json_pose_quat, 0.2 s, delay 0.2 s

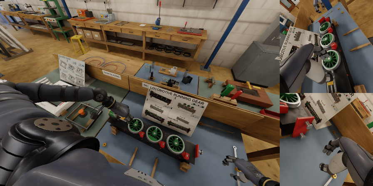R 360 -374 135, 0 0 -100, 87 50 0, 32, tips 15 23 124, 24 70 126, 7 70 125, -10 40 66, -21 39 60. L 313 246 225, 0 0 -100, -24 97 0, 51, tips 15 -14 124, 24 -80 125, 7 -80 125, -10 -40 66, -21 -39 60. Base. Camera 121 35 770, 60 30 -74, 45 -89 0
{"right": {"position": [0.360, -0.374, 0.135], "rotation": [0.001, 0.502, 0.865, 0.001], "gripper": 0.032, "thumb": [0.015, 0.023, 0.124], "index": [0.024, 0.070, 0.126], "middle": [0.007, 0.070, 0.125], "ring": [-0.010, 0.040, 0.066], "little": [-0.021, 0.039, 0.060]}, "left": {"position": [0.313, 0.246, 0.225], "rotation": [0.001, 0.122, -0.993, -0.001], "gripper": 0.051, "thumb": [0.015, -0.014, 0.124], "index": [0.024, -0.080, 0.125], "middle": [0.007, -0.080, 0.125], "ring": [-0.010, -0.040, 0.066], "little": [-0.021, -0.039, 0.060]}, "base": [0.000, 0.000, 0.000]}

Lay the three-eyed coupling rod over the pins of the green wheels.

{"right": {"position": [0.371, -0.391, 0.128], "rotation": [0.000, 0.624, 0.781, 0.001], "middle": [0.006, 0.070, 0.125], "ring": [-0.010, 0.040, 0.065]}, "left": {"position": [0.310, 0.248, 0.227], "rotation": [0.000, 0.089, -0.996, -0.001], "thumb": [0.015, -0.013, 0.125], "middle": [0.006, -0.081, 0.125], "ring": [-0.010, -0.041, 0.066]}}
